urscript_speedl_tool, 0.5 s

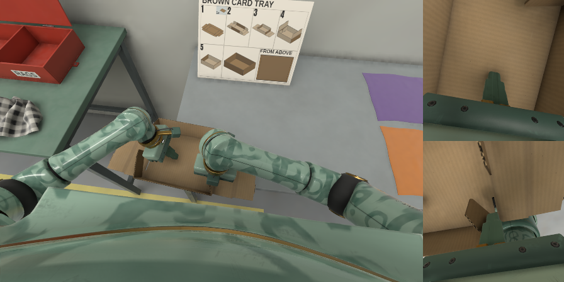R 5 570 157, -6 100 -4, 98 5 -21, 0. L -134 603 248, 35 94 -6, -21 2 -98, 0. Base. Head 7 63. Camera 1400, 0 89 45, 100 0 0

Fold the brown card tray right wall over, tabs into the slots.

speedl(in_tool([-0.001, 0.099, -0.003, 0.10, 0.02, -0.01]), a=5) # right
rq_move(255) # right
speedl(in_tool([0.000, 0.000, 0.000, 0.00, 0.00, 0.00]), a=5) # left
rq_move(255) # left
set_base([0.000, 0.000, 0.000])
set_head([0.00, 0.00])
